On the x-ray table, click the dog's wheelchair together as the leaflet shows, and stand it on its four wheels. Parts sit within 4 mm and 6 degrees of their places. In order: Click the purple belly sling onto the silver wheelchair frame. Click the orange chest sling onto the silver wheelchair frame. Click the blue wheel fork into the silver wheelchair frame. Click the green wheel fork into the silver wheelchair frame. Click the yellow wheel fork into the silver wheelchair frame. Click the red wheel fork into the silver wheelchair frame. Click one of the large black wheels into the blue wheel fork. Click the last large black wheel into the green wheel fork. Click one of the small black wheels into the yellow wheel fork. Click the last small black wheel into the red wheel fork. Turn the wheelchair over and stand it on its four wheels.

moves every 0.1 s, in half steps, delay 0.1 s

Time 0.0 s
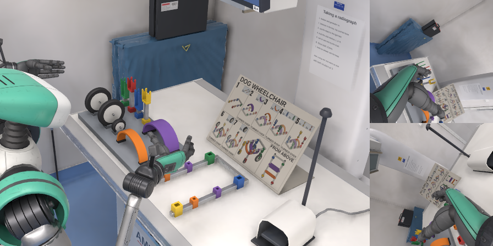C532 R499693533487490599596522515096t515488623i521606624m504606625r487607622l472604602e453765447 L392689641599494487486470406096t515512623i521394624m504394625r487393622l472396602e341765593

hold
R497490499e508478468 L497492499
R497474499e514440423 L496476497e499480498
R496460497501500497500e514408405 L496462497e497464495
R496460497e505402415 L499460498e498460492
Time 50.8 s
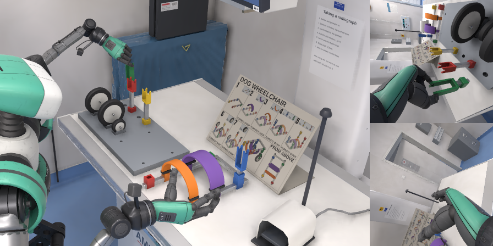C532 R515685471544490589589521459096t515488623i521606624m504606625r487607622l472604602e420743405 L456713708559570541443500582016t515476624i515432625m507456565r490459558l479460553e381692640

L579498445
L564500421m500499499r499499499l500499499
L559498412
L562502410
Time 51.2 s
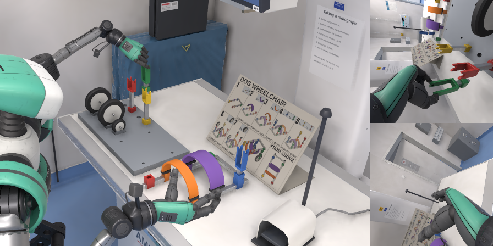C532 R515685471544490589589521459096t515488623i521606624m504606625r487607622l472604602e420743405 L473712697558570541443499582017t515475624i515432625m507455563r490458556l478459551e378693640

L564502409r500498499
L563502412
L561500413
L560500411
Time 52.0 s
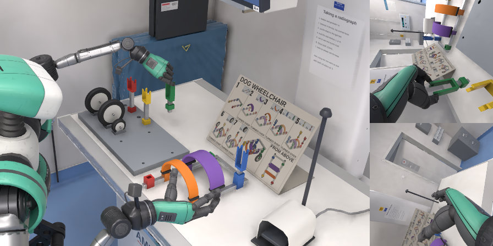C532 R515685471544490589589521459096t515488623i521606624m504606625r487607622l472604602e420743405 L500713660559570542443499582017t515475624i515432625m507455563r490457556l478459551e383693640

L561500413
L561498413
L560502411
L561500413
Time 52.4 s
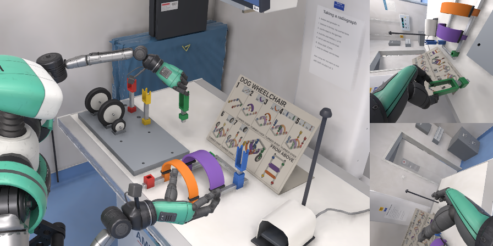C532 R515685471544490589589521459096t515488623i521606624m504606625r487607622l472604602e420743405 L512713645559570542443499582017t515475624i515432625m507455563r490457556l478459551e390691639

L561500413
L561502413e561482482
L561506413e561480478
L556518420e560486476
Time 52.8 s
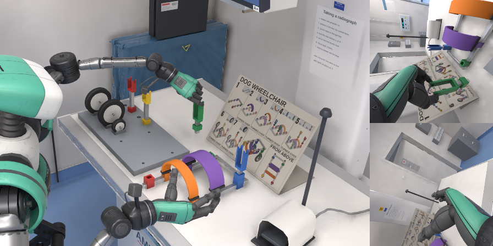C532 R515685471544490589589521459096t515488623i521606624m504606625r487607622l472604602e420743405 L527714624559570541443499582017t515475624i515432625m507455563r490457556l478459551e406687635

L546532431
L533536452
L518534471
L508522489
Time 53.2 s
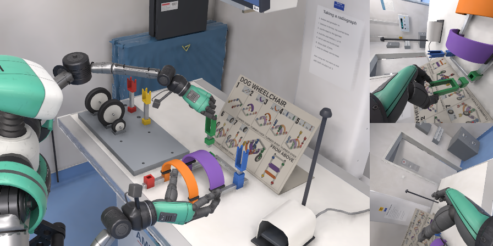C532 R515685471544490589589521459096t515488623i521606624m504606625r487607622l472604602e420743405 L536719612559569542443499582017t515475624i515432625m507455563r490457556l478459551e414687632

hold
hold
hold
L499498498
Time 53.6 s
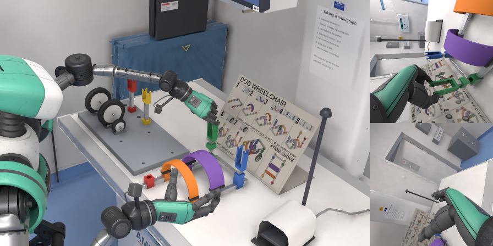C532 R515685471544490589589521459096t515488623i521606624m504606625r487607622l472604602e420743405 L537722611559569541443499582017t515475624i515432625m507455563r490457556l478459551e415687631

hold
L499500498498502501500
L498500497
L496500497498502501500
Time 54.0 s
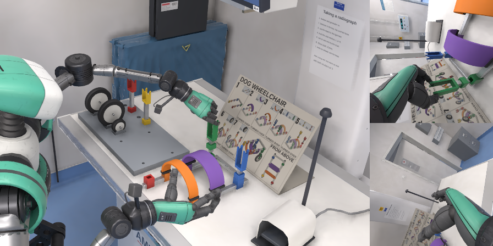C532 R515685471544490589589521459096t515488623i521606624m504606625r487607622l472604602e420743405 L537722610559570541444500583017t515475624i515432625m507455563r490457556l478459551e415687631

L496500497501502502500
L498506497501502502500
L499514498
L500518500
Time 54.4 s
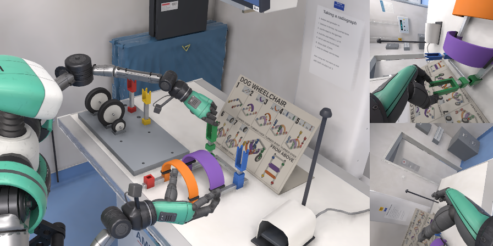C532 R515685471544490589589521459096t515488623i521606624m504606625r487607622l472604602e420743405 L536723610559570540445499583017t515475624i515432625m507455563r490457556l478459551e415688631

L498518501
L499512498
hold
hold
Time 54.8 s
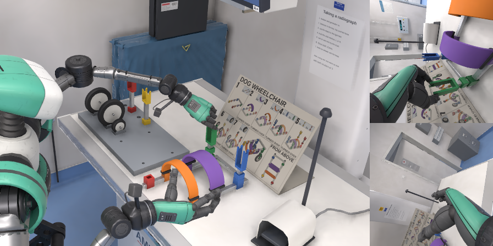C532 R515685471544490589589521459096t515488623i521606624m504606625r487607622l472604602e420743405 L536727610559570540445499583017t515475624i515432625m507455563r490457556l478459551e415689632

hold
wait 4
L498504501t501477493i504523492
L498510501t502465486i506534485m500500501r500500501
L498518501500498500500t503462484i507537483
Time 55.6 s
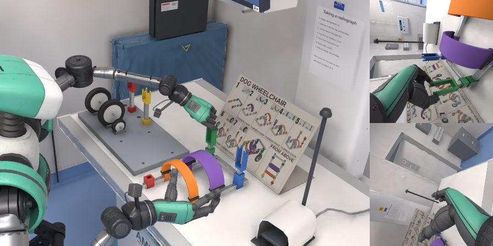C532 R515685471544490589589521459096t515488623i521606624m504606625r487607622l472604602e420743405 L536728610559570540445499583016t515475624i515433625m507455563r490457556l478459551e415689632

L499524503500496500500t504462484m500500499
L497530504500496500500i506537482m500500499r500500499
L497538506501496502500
L498548508e500504500
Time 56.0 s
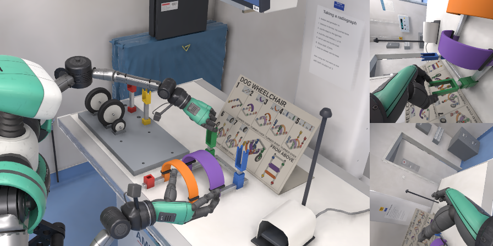C532 R515685471544490589589521459096t515488623i521606624m504606625r487607622l472604602e420743405 L536729609560569540443501582015t512474624i515433625m507455563r490457556l478459551e415690632

L500554512
L497556506
L497550506
L498530505
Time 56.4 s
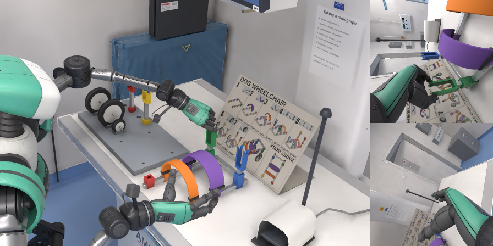C532 R514685471544490589589521459096t515488623i521606624m504606625r487607622l472604602e420743405 L536730610561568541442503582015t511474624i515432625m507455563r490457556l478459551e414690632

L499510503
L499506503
hold
hold
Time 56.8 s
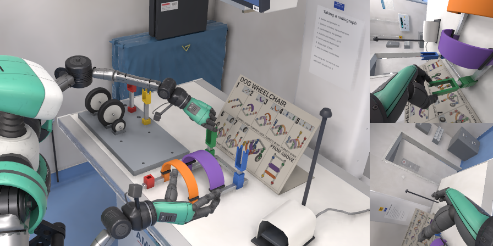C532 R515685471544490589589521459096t515488623i521606624m504606625r487607622l472604602e420743405 L536729610559570541442501582015t512474624i515433625m507455563r490457556l478459551e415690632

hold
L499506503t504471490i505529489
L500504500t501490498i501510498
L500504500t499500500i499500500
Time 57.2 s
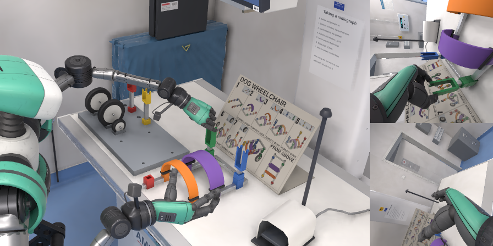C532 R515685471544490589589521459096t515488623i521606624m504606625r487607622l472604602e420743405 L536729610559570541442500582016t514475624i516433625m507455563r490457556l478459551e415689632

L499502498t498501500i498499500
Lt499501500i500498500
L499492498i500498500
L489470492500500500500t500505499i500495500m500501502r500501501l500501501
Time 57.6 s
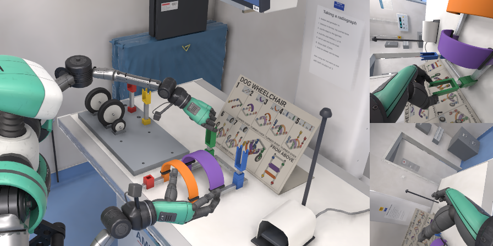C532 R515685471544490589589521459096t515488623i521606624m504606625r487607622l472604602e420743405 L536729610558570541442499582020t512478625i514430625m507455563r490457556l478459551e415689632

L475446489t502510499i501489500m500501506r500501502l501502503
L451438502497500499500t502508500i500492500r500502506l501502505
L431444525497502502500t502503500i500497500m500500506r500501504
L420464549i500501500m500500506r500503504
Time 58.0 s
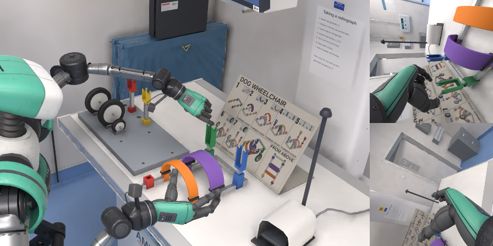C532 R515685471544490589589521459096t515488623i521606624m504606625r487607622l472604602e420743405 L529719609558570541442501582033t514486624i515421625m507456568r490459560l479461555e410687634

L415482566496500505500t501499500r500502503l500500502
L415492573497500506500r500501503
L416492575497500506500m500500501l500500502
L413492574497500506500r500499502
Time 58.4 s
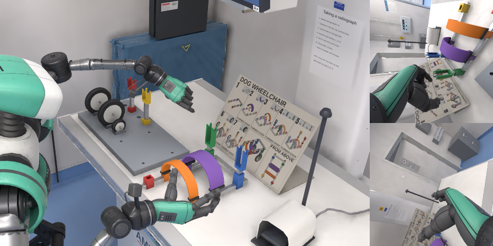C532 R515685471544490589589521459096t515488623i521606624m504606625r487607622l472604602e420743405 L509714624556573539443501582031t515485624i515422625m507456574r490461564l479461558e389691640

L413492574497500506500l500500502
L413492574497500506500
L414492575496500505500
L416492575496500505500
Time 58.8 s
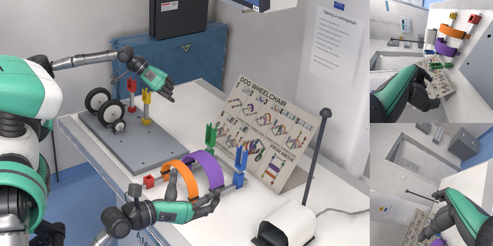C532 R515685471544490589589521459096t515488623i521606624m504606625r487607622l472604602e420743405 L490713639554576537443501582031t515485624i515422625m507456574r490460566l478461559e372695639

Re499500498 L416492575497500506500e445524492
L413492574497500506500
L417496574497502506500
L433512574
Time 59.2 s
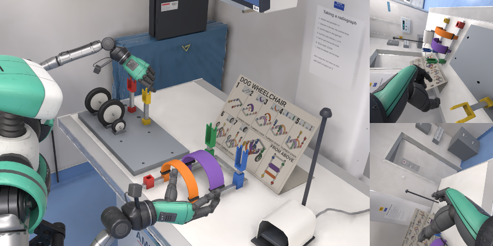C532 R515685471544490589589521459096t515488623i521606624m504606625r487607622l472604602e420743405 L474711652552578535443501582031t515485624i515422625m507456574r490460566l478461559e364698638

L457526567498500505500
L486536549
L507534528
L510520510
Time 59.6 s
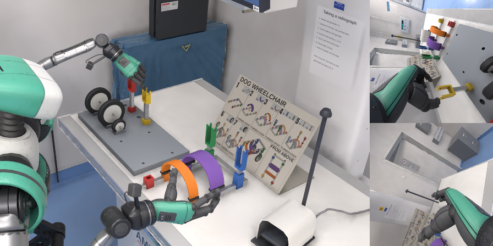C532 R515685471544490589589521459096t515488623i521606624m504606625r487607622l472604602e420743405 L468718664550580534444500583031t515485624i515422625m507456574r490460566l478461559e360700637

L505506502
hold
hold
L507510508500504500500
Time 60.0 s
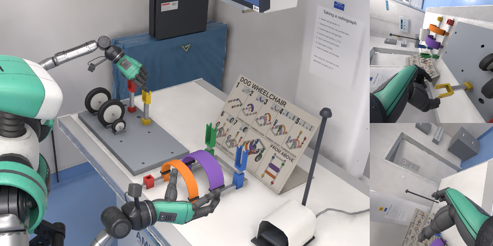C532 R515685471544490589589521459096t515488623i521606624m504606625r487607622l472604602e420743405 L468719665549580534443500582031t515485624i515422625m507456574r490460566l478461559e361700637

L515522515502510499500
L520532516
L521532513
L513520507
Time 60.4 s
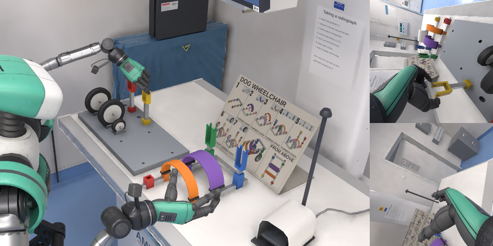C532 R515685471544490589589521459096t515488623i521606624m504606625r487607622l472604602e420743405 L472724668551580532447500585031t515485624i515422625m507456574r490460566l478461559e364698638

L504508503
hold
hold
Lt500497500i500503500
Lt500495500i500505500
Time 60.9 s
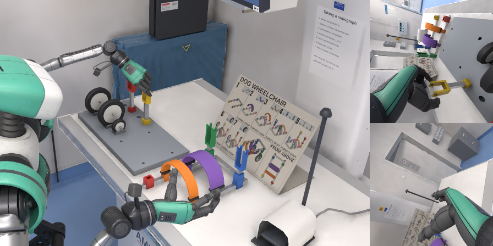C532 R515685471544490589589521459096t515488623i521606624m504606625r487607622l472604602e420743405 L473726668551580532447500585031t515485624i515422625m507456574r490460566l478461559e365698638

Li500505500
Lt500496500i500505500
Lt500497500i500505500
Lt500497500i500505500
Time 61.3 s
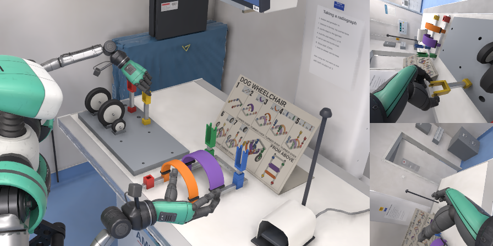C532 R515685471544490589589521459096t515488623i521606624m504606625r487607622l472604602e420743405 L473726668551580532447500585023t515480624i515428625m507456574r490460566l478461559e365698638

Lt500497500i500505500
Lt500496500i500501500
Lt500495500i501505499
Lt501491498i502511497m500500497r500500497l501500497
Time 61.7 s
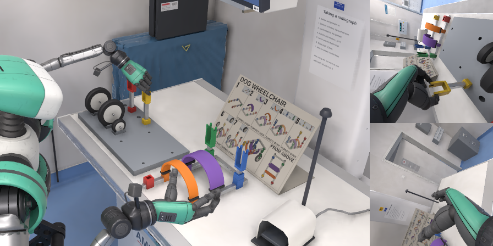C532 R515685471544490589589521459096t515488623i521606624m504606625r487607622l472604602e420743405 L473725668551580532447500585020t515478624i515431626m507456574r490460566l478461559e365698638

L500496500t501489497i502514496
L500482500t501488497m500500497r500500497
L499462498t500487497i501513497m500500497r500500497l501499497
L500442491t500492499i500508499m500500497
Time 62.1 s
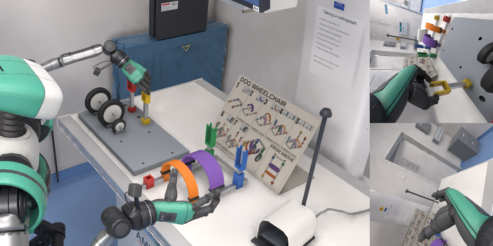C532 R515685471544490589589521459096t515488623i521606624m504606625r487607622l472604602e420743405 L473723668551580532447500585017t515477624i516433625m507456570r490460562l479461556e365698638

L497432479m500500497r500500497l500499498
L495444446t501489498i502511497m500500497r500500497l500500498
L492466413t501487497i502513496m500500497l500500498e476512493
L490484396500498500500t501485497i502514496m500500497r500499498l500499498e469518490
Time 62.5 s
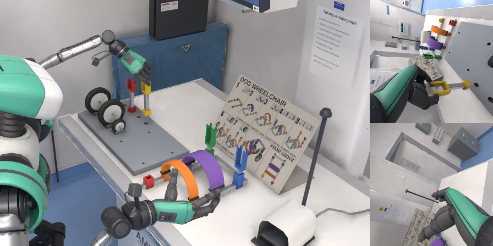C532 R515685471544490589589521459096t515488623i521606624m504606625r487607622l472604602e420743405 L472712660551580533447499585018t515477624i515433625m507456566r491460559l479460553e364698638

L491494393t501483496i502515496m500500497e471518489
L491500393498498501500t502481495i503517495m500499498l500499499e477512492
L492500392r499499499l500499499
L490500391498498501500i502517495
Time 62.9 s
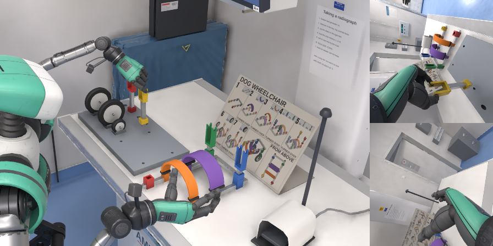C532 R515685471544490589589521459096t515488623i521606624m504606625r487607622l472604602e420743405 L470710638550580533445499584017t515476624i516433625m507455563r491459557l479459552e358701636

L491498390t501483496r499499499
L492498392
L497498392500498500500
L504494392
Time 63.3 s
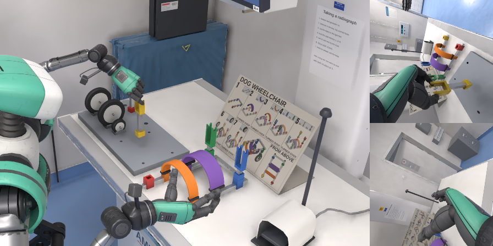C532 R515685471544490589589521459096t515488623i521606624m504606625r487607622l472604602e420743405 L469710617550580534445499583017t515476624i515433625m507455563r490458556l478458551e358700636

L513492392497498499500
L524492395
L532492397
L539496398
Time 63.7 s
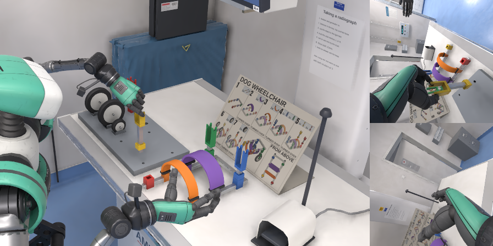C532 R515685471544490589589521459096t515488623i521606624m504606625r487607622l472604602e420743405 L473709592550580534443500582017t515476624i515433625m507455563r490458556l478458551e372694639

L543500400e606460498
L547504403e610456487
L549506404e613454476
L553508406500500500500
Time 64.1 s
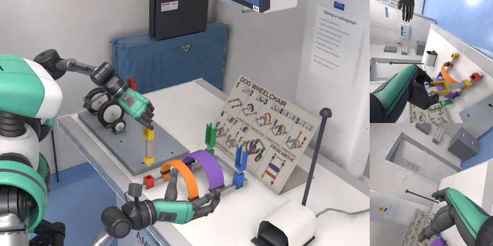C532 R515685471544490589589521459096t515488623i521606624m504606625r487607622l472604602e420743405 L482709572550580534443500582017t515476624i515433625m507455563r490458556l478458551e396684638

L556506407
L559504408
L558502411
L554504417e585478439
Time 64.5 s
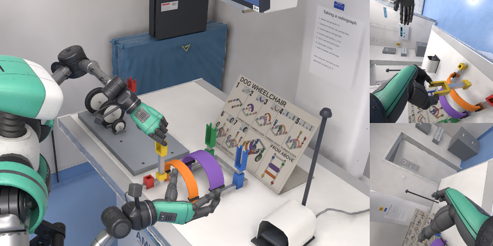C532 R515685471544490589589521459096t515488623i521606624m504606625r487607622l472604602e420743405 L493710554549580534443500582017t515476624i515433625m507455563r490458556l478458551e414679630

L550510426e570480440
L539514446e550490454
L525516468
L511512487
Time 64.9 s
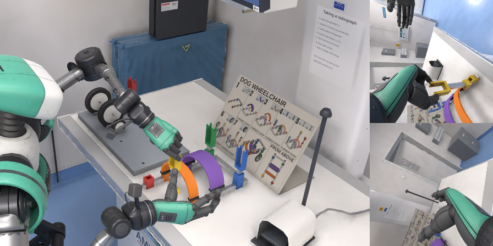C532 R515685471544490589589521459096t515488623i521606624m504606625r487607622l472604602e420743405 L504713538549580535443500582017t515476624i515433625m507455563r490458556l478458551e431676617

L503504498
hold
hold
hold
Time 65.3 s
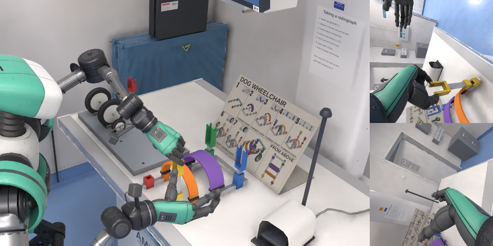C532 R515685471544490589589521459096t515488623i521606624m504606625r487607622l472604602e420743405 L505714537550580534443500582017t515476624i515433625m507455563r490458556l478458551e431676617

hold
L502502499498500501500
L503504496
L501510497499500503500
L499516498
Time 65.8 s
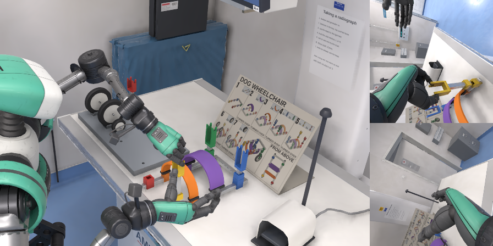C532 R515685471544490589589521459096t515488623i521606624m504606625r487607622l472604602e420743405 L505715537549580534443500582017t515476624i515433625m507455563r490458556l478458551e432677617

L500520500
L500518500
L498512501
hold
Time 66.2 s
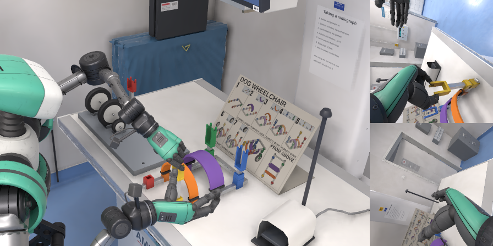C532 R515685471544490589589521459096t515488623i521606624m504606625r487607622l472604602e420743405 L505719537549581534443500582017t515476624i515433625m507455563r490458556l478458551e432678617

hold
L500498500
Lt502478494i503521493r500499500
L500504500t503466487i505532486
L500512500t504463485i507535484
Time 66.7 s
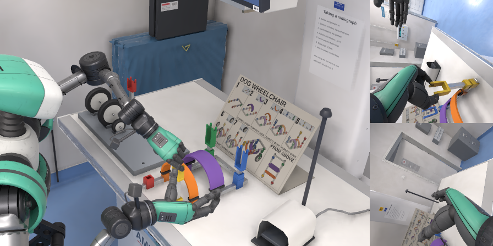C532 R515685471544490589589521459096t515488623i521606624m504606625r487607622l472604602e420743405 L505719537549581534443500582016t515476624i515434625m507455563r490458556l478458551e432678617

L500518500500498500500t504463485i506536483
L499518503500496500500
L498520501500496500500
L499528503501496502500
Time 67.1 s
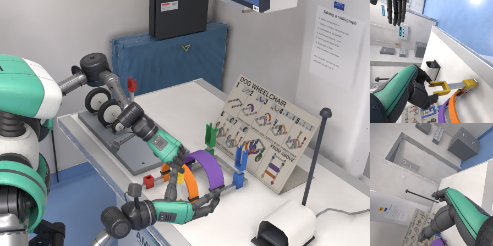C532 R515685471544490589589521459096t515488623i521606624m504606625r487607622l472604602e420743405 L505721537549580534442501581015t514474624i515434625m507455563r490457556l478458551e433680617

L500534504
L501540506
L500540504
L500536504
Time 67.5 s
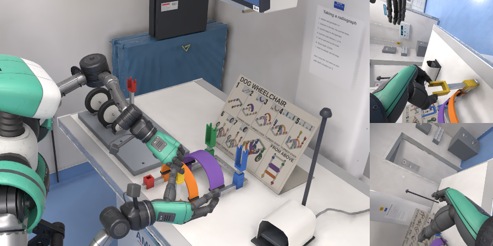C532 R514685471544490589589521459096t515488623i521606624m504606625r487607622l472604602e419743405 L505722536550579534441503580015t512474623i515433625m507455563r490457556l478458551e433681617

L500524504
L502510503
L502508503
L499508503502500503500
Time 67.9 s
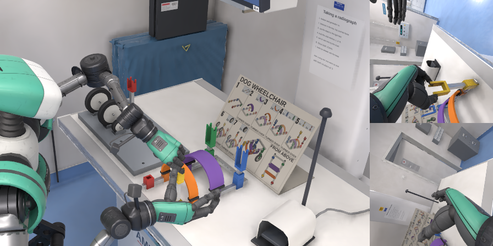C532 R515685471544490589589521459096t515488623i521606624m504606625r487607622l472604602e420743405 L505722537549580535441501580015t513474624i515434625m507455563r490457556l478458551e433680617

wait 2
Lt504472490i505528489
L500504500t501490498i501510498
L500504500t500501500i499500500
L500502500t500501500i500499500
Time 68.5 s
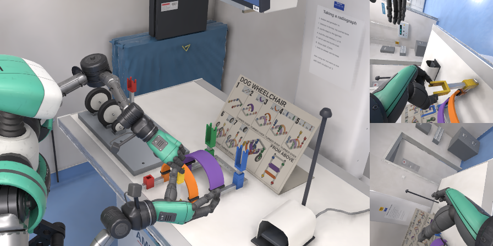C532 R515685471544490589589521459096t515488623i521606624m504606625r487607622l472604602e420743405 L505721537548581535441501580017t513476624i515433625m507455563r490457556l478458551e433680616

L500498500t500501500i500498500
L499492498t500501500i500498500e499488498
L489472492t500505500i500495500m500500502r500501501l500501501
L476450490499500498500t501510500i500490500m500501505r500501504l500500503
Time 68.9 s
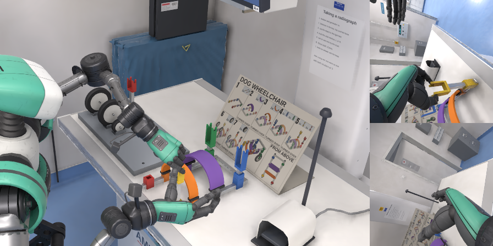C532 R515685471544490589589521459096t515488623i521606624m504606625r487607622l472604602e420743405 L505719536548581535440500580022t513479624i515429625m507455563r490458557l478458551e433678616

L465440511t502507500m500502507l500501503
L457448542t502503500i501496500m500501507r500501507l501502506
L460466575498500501500m499500506l500501503
L464488596i500501500r500501504l500500503e416516567
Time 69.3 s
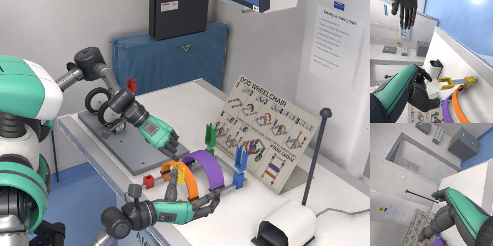C532 R515685471544490589589521459096t515488623i521606624m504606625r487607622l472604602e420743405 L496709543548580534441502580032t515485624i515421625m506457572r490459564l478460557e424676623

L467500605r500500502l500500502e406526566
L466500604501500502500m500500501e401530560
L465502602e401534548
L466500604499500503500
